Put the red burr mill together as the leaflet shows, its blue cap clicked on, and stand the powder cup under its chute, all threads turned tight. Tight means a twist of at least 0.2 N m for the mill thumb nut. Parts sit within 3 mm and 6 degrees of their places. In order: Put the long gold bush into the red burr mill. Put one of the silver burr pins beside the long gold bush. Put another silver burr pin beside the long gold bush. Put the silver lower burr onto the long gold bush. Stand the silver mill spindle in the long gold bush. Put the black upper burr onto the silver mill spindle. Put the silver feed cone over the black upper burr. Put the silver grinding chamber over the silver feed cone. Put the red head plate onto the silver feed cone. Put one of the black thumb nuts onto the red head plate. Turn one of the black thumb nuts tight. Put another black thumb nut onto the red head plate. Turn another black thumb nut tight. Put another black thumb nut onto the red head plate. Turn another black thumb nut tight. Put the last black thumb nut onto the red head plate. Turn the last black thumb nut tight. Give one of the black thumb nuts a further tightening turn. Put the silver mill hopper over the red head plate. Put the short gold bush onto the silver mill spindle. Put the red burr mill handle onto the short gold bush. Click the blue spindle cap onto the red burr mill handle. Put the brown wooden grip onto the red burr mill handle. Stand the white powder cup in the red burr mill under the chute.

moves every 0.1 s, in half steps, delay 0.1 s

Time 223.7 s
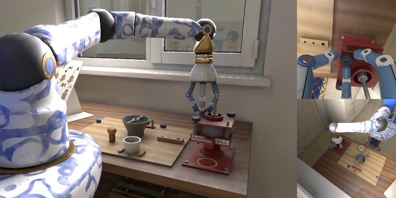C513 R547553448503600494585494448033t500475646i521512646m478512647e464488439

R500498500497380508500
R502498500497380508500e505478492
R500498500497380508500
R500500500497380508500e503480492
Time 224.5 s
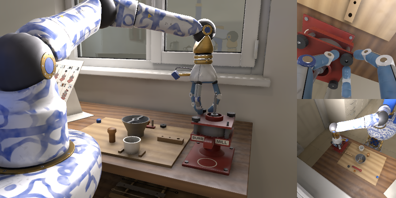C513 R547553448503600494531505595033t500475646i521512646m478512647e467477434

R500500500497380508500
R498500500497382508500e509476485
R500498500497382508500
R500500500498382506500e509474483
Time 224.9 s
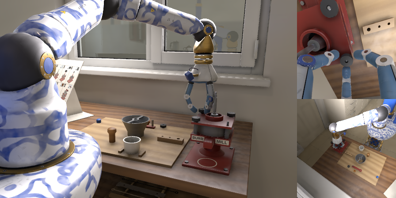C513 R547553448503600494446507584033t500475646i521512646m478512647e469471431

R500500500501380508500
R500498498505388508500t500502501i499499501m503498500e516470477
R500498498508430505500t500504501i497498501m505497500
R500500498508474503500t500505500i496498500
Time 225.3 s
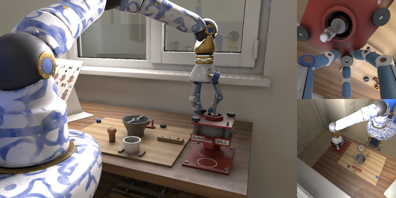C513 R547553448501600498403502525030t500477647i520512647m480511647e472466427

Rt500506500i495497500m505497500
Rt500503499i496498499m504498499
R500500500t500508497i490495496m510494495
Rt500508496i489494495m511494494
R500500500500508500500t500507497i491495495m509495495
